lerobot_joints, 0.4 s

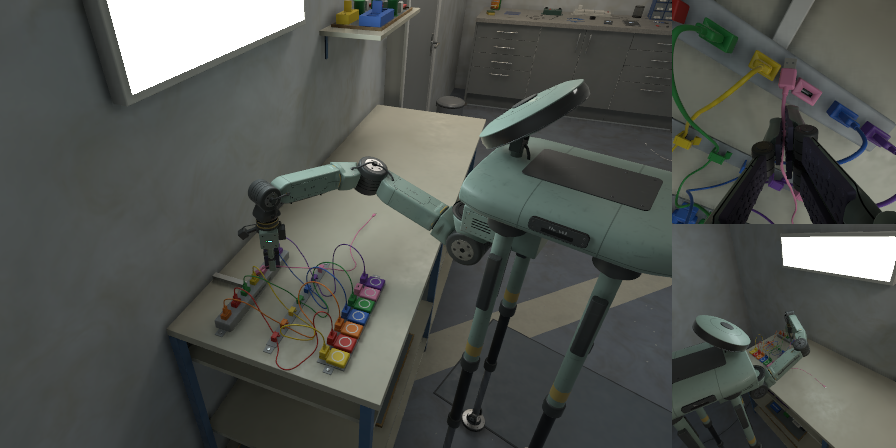R joints -1 109 -87 76 -72 97 31, 666 387 934, 0 0 -100, 75 -67 0, 1. Torso joints 586. Base. Camera -147 1064 1810, 52 -63 -57, -77 -64 -1
{"j1.pos": -1.5, "j2.pos": 109.1, "j3.pos": -86.9, "j4.pos": 76.0, "j5.pos": -72.4, "j6.pos": 97.4, "j7.pos": 30.9, "grip.pos": 1, "t1.pos": 585.6, "forward.pos": 0.0, "left.pos": 0.0, "turn_left.pos": 0.0}

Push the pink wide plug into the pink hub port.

{"j1.pos": -2.5, "j2.pos": 113.8, "j3.pos": -84.0, "j4.pos": 71.1, "j5.pos": -69.2, "j6.pos": 102.8, "j7.pos": 28.8, "grip.pos": 0, "t1.pos": 585.6, "forward.pos": 0.0, "left.pos": 0.0, "turn_left.pos": 0.0}
